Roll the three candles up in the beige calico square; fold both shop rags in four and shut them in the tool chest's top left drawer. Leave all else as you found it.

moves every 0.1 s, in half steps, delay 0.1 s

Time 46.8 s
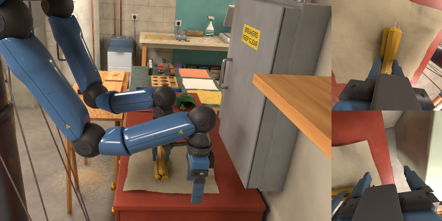C524 R528646432500600500505500400094e452610436 L503650478500600500400500494034e439610520

R500454500e500456500 L498456500e502456498
R498446500e502456500 L498448500e504456498
R498448500e502458500 L500450500e504456498
R500458500e500458500 L500456500e502458498
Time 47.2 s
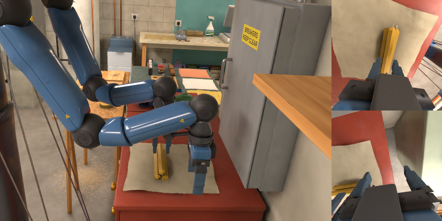C524 R528635432500600500505500400094e452599436 L503639477500600500400500494034e439600520

R500460500e500458500 L500458500e502458500
R500458500e500458500 L500460500e500458500
R498462500e498460500 L500464500e500458500
R498474500e496464500 L498474502e498462500
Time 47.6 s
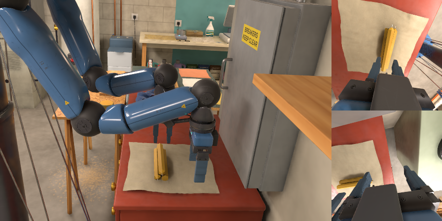C524 R529627432500600500505500400094e452592436 L503631477500600500400500494034e439593520

hold
hold
hold
hold
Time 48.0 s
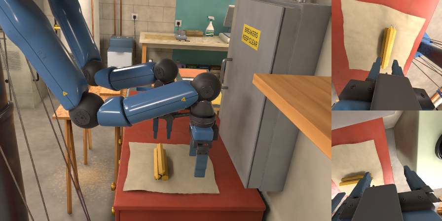C524 R528624432500600500505500400094e452588436 L503628478500600500400500494034e438588521

hold
R494500502 L498498502500498500500
R488502503500500500494 L495500506500492500500
R476504506 L491502511500484500500
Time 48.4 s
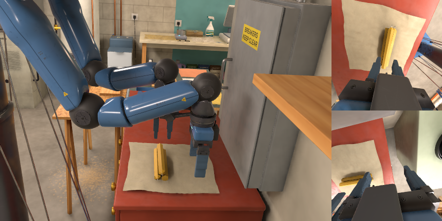C524 R528624432500600500505500400094e451588436 L503628478500600500400500493034e438588521

R468508507500500500487 L487504517500478500500
R460510507 L486504521500472500500
R457512510500500500486 L484506523500468500500
R453512510 L482506524500466500500
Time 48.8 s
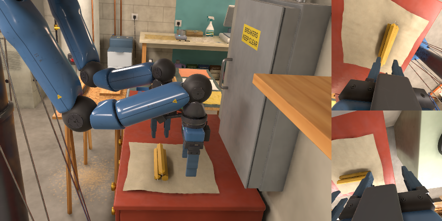C524 R520626433500600500505500400075e443592437 L500629482500600500403500474034e435591524

R453514510500500500493 L482506524502466502500
R455514510 L484506523500466502500
R455514510500500500494 L484506525500466500500
R455514510 L482508526500466500500
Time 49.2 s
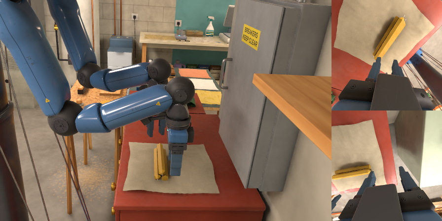C524 R510629436500600500505500400063e433596438 L497630487500600500414499450034e431593528

R455514510500500500495 L480508524500466500497
R457514510 L478510524500466500500
R461516511500500500495 L476514524502468500500
R463518511 L474518524500468500500
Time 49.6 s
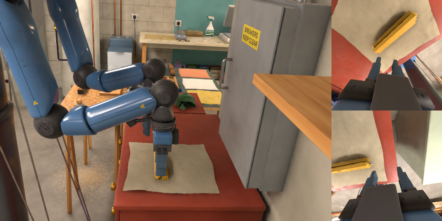C524 R501632438501600500505500400052e423599438 L492633493500600500430500429031e425596532

R463520511500498502496 L472520524500466500500
R465522511 L472522522500466500500
R465522511500500500495 L472522522500466500500
R465522513 L470522523500466500500
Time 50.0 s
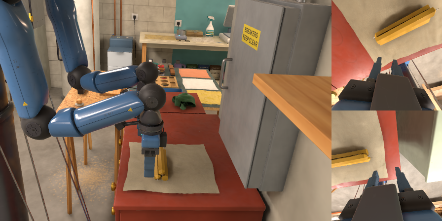C524 R494636440500600500506500400048e417600439 L487637497500600500447500415031e419598535

R465520513500500500496 L470520523500468500500
R463520511 L470520525500468500500
R465522511500500500495 L472520524500466500500
R465522511 L472522522500466502500
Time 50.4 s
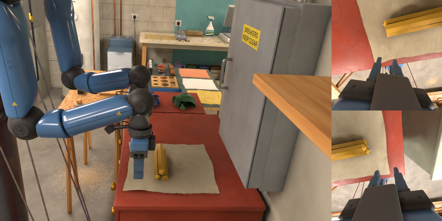C524 R485642443500600500506500400034e406601439 L479642503500600500474500403031e410600541

R465520511500500500497 L472522522500468500500
R469518511 L474520520500470500500
R473516508 L477516518500474500500
R480512506 L485510513500482500500
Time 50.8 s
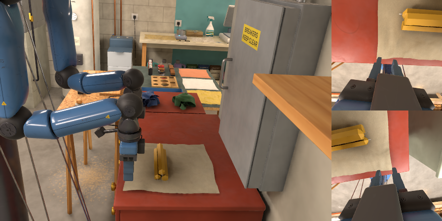C524 R478646445500600500506499400031e399600438 L474646507500600500496500400031e404601544

R488506503 L491506507500490500500
L496504502
hold
L500500500
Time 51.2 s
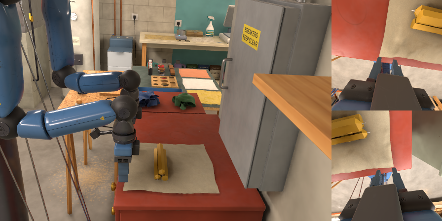C524 R475648446500600500506500400031e396600438 L472648509500600499505499400031e401601545

R500500502
hold
R500502500 L500502500
R500506500 L500504500
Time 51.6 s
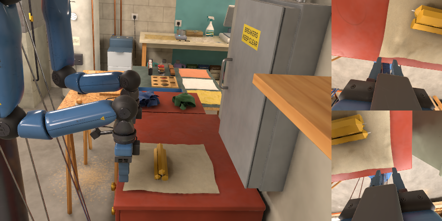C524 R475648446500600500506500400031e396600437 L472648509500600499505499400031e401601545

R502512500 L502510500500498500500
R502516500 L502516502
R504518500 L502520502
R504522500502500500500 L502522502502500500500
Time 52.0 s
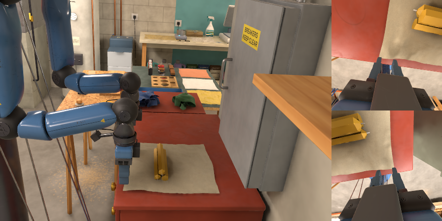C524 R476651446500600500506500400031e396600438 L472651509500600499506499400031e401601545

R504522500 L504520502
R502518500 L504516500
R502512500 L502512500
R500508500 L500506500
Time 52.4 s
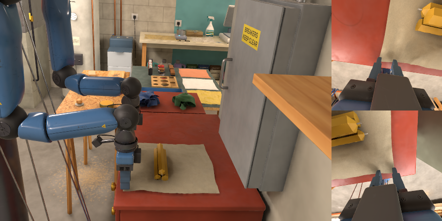C524 R476655446500600501506501400031e397600438 L473655510500600500506500400031e402601545

R500502500 L500504500
hold
hold
L500498500
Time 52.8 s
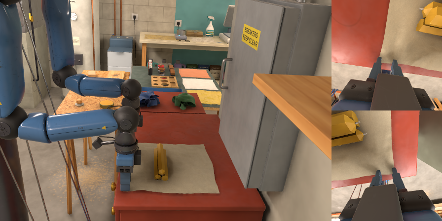C524 R476656446500600500506500400031e397600438 L473656510500600500506500400031e402601545

hold
R500502500 L500502500
R500504500 L500504500
R500504500 L500504500
R500504500500500500497 L500504500
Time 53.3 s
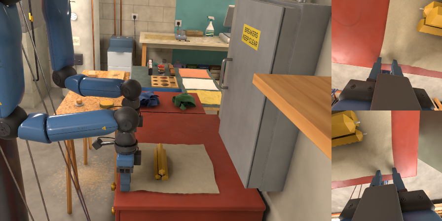C524 R476656446500600500506500400031e397600438 L473656510500600500506500400031e402601545

L500506500
R500506500500500500496 L500506500500500500497
hold
R500504502500500502504 L500506498500500502494
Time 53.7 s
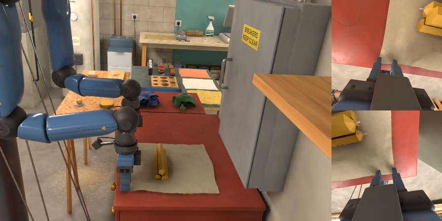C524 R476656446501600500506500400028e397600438 L473656509500600500506500400031e402601545

R498506502500500502506
R498506504500500502505 L500504498500500500496
L500504496
R498504504500500500507 L500506496502500500497
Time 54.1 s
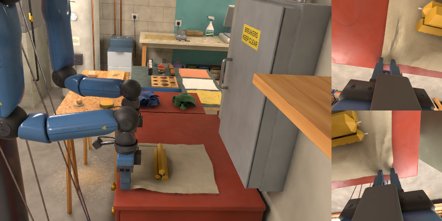C524 R476656447500600500506500400021e397600438 L473656509501600500506500400021e402601545

hold
R500506504500500502506 L500506498500500502496
L500504496
R500506504500500500506 L500504498500500502497
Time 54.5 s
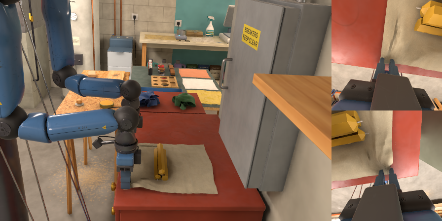C524 R476656447500600500505500400016e397600438 L473656508500600500506500400015e402601545

R498506504 L500504498
R498506504500500502506 L500506498500500500497
R498506504 L500506496
R498506504500500502504 L500504498500500500497
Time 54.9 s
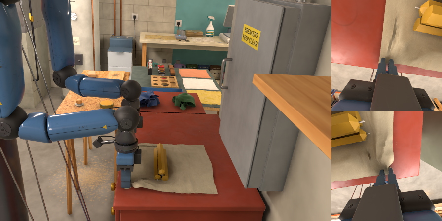C524 R476656448500600500505500400012e397600437 L473656507500600500506500400010e403601545

L500504498
R498506504502500500492 L500506498500500502497
L500506496
R498506504500500502495
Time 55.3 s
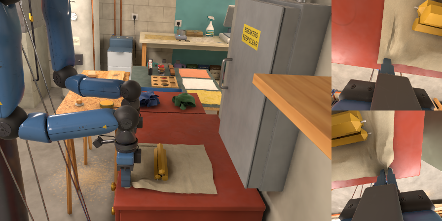C524 R476656449501600500505500400009e397600437 L473656507500600500506500400000e403601545

R498506504500500502495 L500506498
R498506504500500502495 L500506496
hold
hold
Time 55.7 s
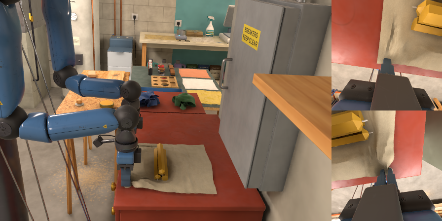C524 R476656449500600500505500400009e397600437 L473656506500600500506500400000e403601544

L500504500
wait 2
L500498500500500500500
L500496500500500500508
L502494498
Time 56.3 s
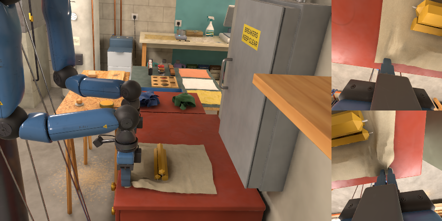C524 R476656449500600500505500400009e397600437 L473656506500600500506500400000e403601544

L504492496500500500519
L504494496
L504498494500500500526
L504500494
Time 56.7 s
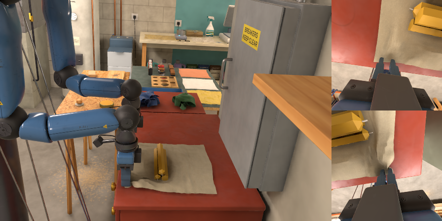C524 R476656449500600500505500400009e397600437 L474655505500600500506500400025e404601544

L504500494500500500513
L504500494
L504500496500500500509
L504502496
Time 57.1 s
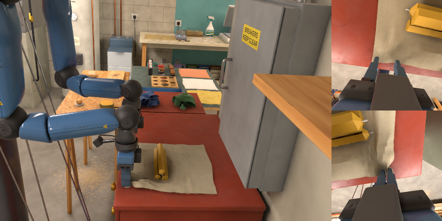C524 R476656449500600500505500400009e397600437 L474655504500600500506500400051e405600543

L504506496
L502508498
L500508500
L500506500
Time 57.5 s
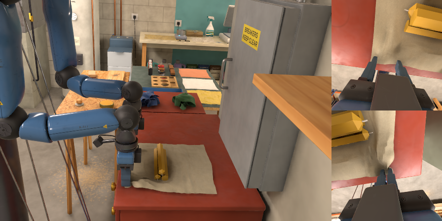C524 R476656449500600500505500400009e397600437 L475656503500600500506500400054e406600543

hold
hold
hold
L500504500
L500506500
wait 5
L500506500500500502496
hold
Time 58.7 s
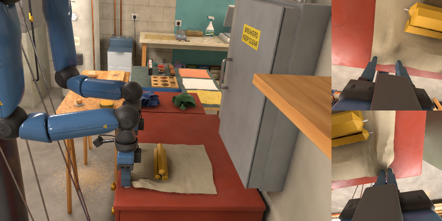C524 R476656449500600500505500400009e397600437 L475656503500600500506500400054e406600543

hold
hold
hold
hold
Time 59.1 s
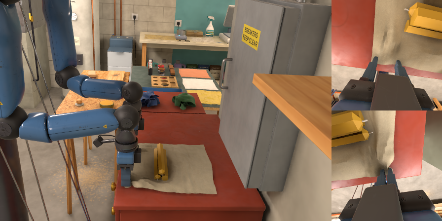C524 R476656449500600500505500400009e397600437 L475656503500600500506500400050e406600543

L500506500500500500495
hold
hold
hold
L500506500500500502495
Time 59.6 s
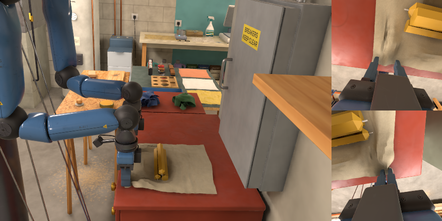C524 R476656449500600500505500400009e397600437 L475656503501600500506500400045e405600543

hold
hold
hold
L500508500500500500496
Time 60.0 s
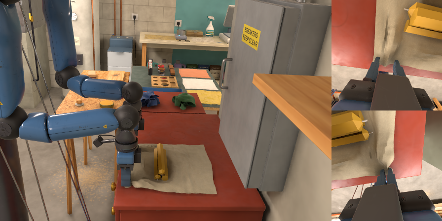C524 R476656449500600500505500400009e397600437 L475656503500600500506500400041e406600543

L500506500
L500506500502500500497
hold
L500506500500500502497
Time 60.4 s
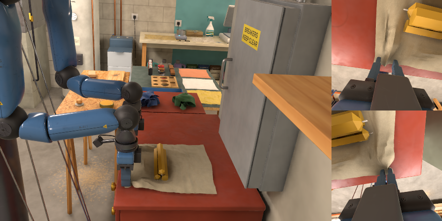C524 R476656449500600500505500400009e397600437 L475656503501600500506500400034e406600543

hold
hold
L500508500
L500508500500500500496
L500506500
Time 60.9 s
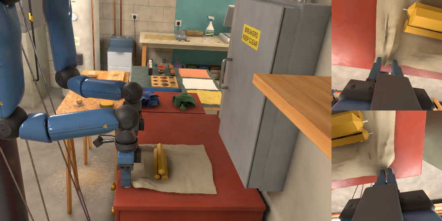C524 R476656449500600500505500400009e397600437 L475656503500600500506500400031e406600543

L500506502500500502497
hold
L500506500502500500497
hold
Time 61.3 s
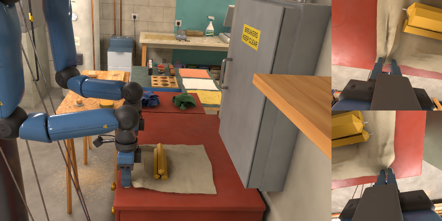C524 R476656449500600500505500400009e397600437 L475656503500600500506500400023e406600543

hold
hold
L500508502500500502495
hold
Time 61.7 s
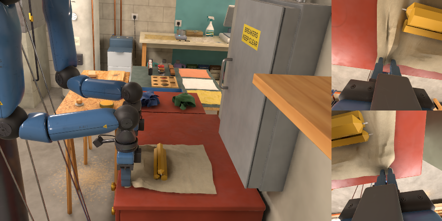C524 R476656449500600500505500400009e397600437 L475656502500600500505500400019e406600542

L500506502
hold
L500506502500500500495
L500506500
hold
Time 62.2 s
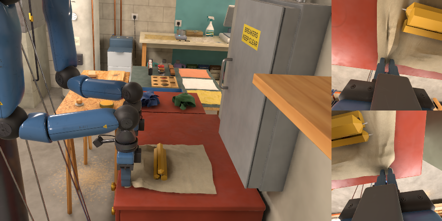C524 R476656449500600500505500400009e397600437 L475656502500600500505500400015e406600543

hold
L500506500500500502495
hold
hold
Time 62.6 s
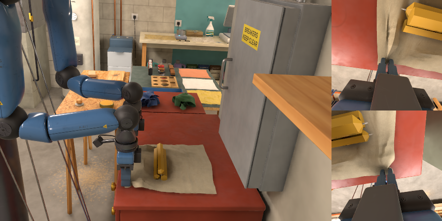C524 R476656449500600500505500400009e397600437 L475656502500600500505500400010e406600542

hold
L500506500500500500497
hold
hold
hold
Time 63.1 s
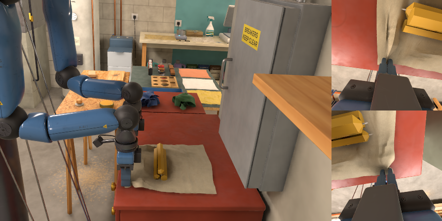C524 R476656449500600500505500400009e397600437 L475656502500600500505500400006e406600542

hold
hold
L500504498
hold
L500506500500500502495
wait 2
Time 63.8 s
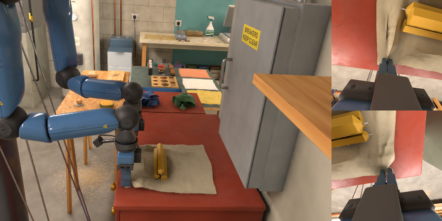C524 R476656449500600500505500400009e397600437 L475656502500600500505500400003e406600542

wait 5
L500504500
hold
hold
hold
R500504500 L500502500
R500500500 L500500500
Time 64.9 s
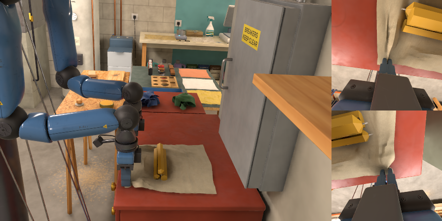C524 R476656449500600500505500400009e397600437 L475656502500600500505500400002e406600542

R502494500 L502494500
R502488502 L504486500
R502486502 L506480500
R504484500 L506478500
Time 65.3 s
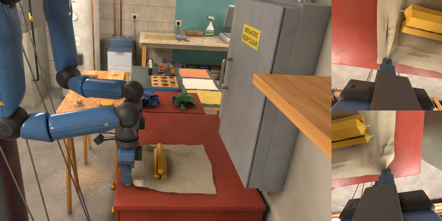C524 R477654449500600500505500400002e398600437 L476654502500600500505500400002e407600542

R508480499 L506478500
R508478501500500502500 L508480501500498502500
R510480501498500506500 L510482501500498504500
R512482501498500506500 L510484501500500506500
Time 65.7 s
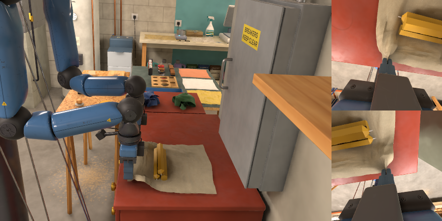C524 R478650450499600500505501400002e400601438 L477650502499600500506500400002e408600541

R514482501498500506500 L512484499501500508500
R514484501500500506500 L512484499501500508500
R512486501500500506500 L512484501500500506500
R510488501498500506500 L510488501500500504500
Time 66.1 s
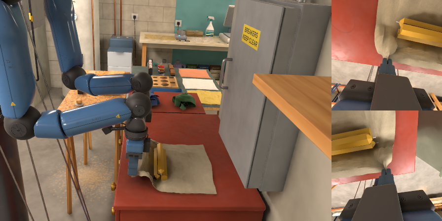C524 R482646450493600500505500400002e408601439 L480646502493600500506501400002e414599539

R508490501 L506492500
R502494502500500502500 L502494500500500502500
hold
R500498500
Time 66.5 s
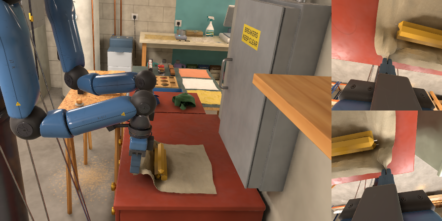C524 R483644450491600500505500400002e410601439 L481645502491600500506501400002e416599538

hold
L500500500
hold
hold
R500500500
hold
L500500498
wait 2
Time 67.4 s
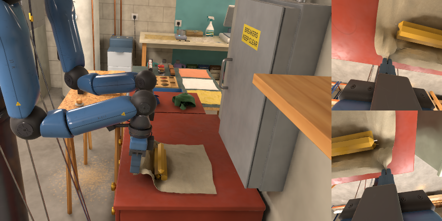C524 R483644450491600500505500400002e410601439 L481645502491600500506501400002e416599538

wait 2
R502498500500496500500 L502498502498504500500
R504498500500492500500 L506496502498508500500
R508496501502486500500 L510494499498514500500
R514494503502478500500 L512494499498520500500
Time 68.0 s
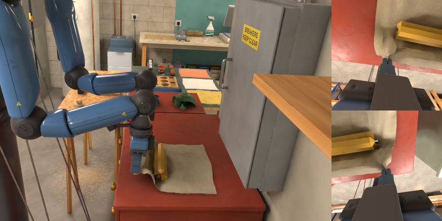C524 R483644450491600499508500400002e411601439 L482644502491600500503500400002e417599538

R516492503502472500500 L516492501498526498500
R518492503502470502500 L518492501498530498500
R520490502502470500500 L518490501498532500500
R520490502502470500500 L518490501496532500500
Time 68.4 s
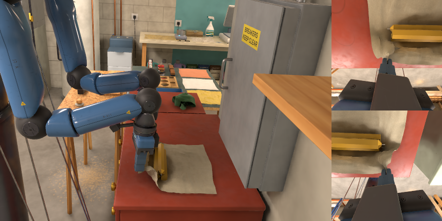C524 R487642451491600499530502405002e416600440 L485643502491600500481498402002e420598536

R518490503502468500500 L520490500496532500500
R518492503504468500500 L518490501496532500500
R520492502504468500500 L518492499498532498500
R520492502502468500500 L518494499498532498500
